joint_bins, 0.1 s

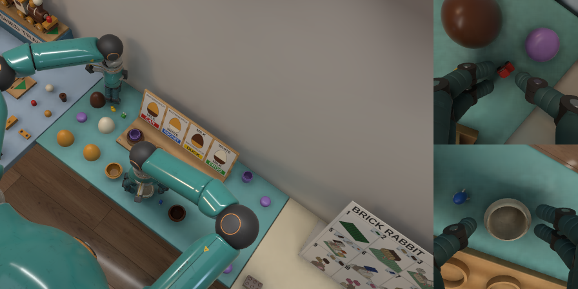R joints 143 46 -98 113 112 -71 -30, 409 -7 34, -1 0 -100, -48 88 0, 61, tips 0 -40 146, 12 39 147, -12 39 147. L joints 122 70 -90 79 -76 85 62, 605 283 23, -1 1 -100, 89 46 0, 21, tips 0 19 146, 12 -19 147, -12 -20 147. Torso joints 357. Base. Camera 102 -298 1216, 42 16 -89, 58 -80 13

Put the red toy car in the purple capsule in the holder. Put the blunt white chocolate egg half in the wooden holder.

128 128 128 128 128 128 128 105 128 129 128 128 127 128 128 127 128 127 128 128 127 128 127 128 21 128 127 128 128 129 128 128 129 128 128 128 128 128
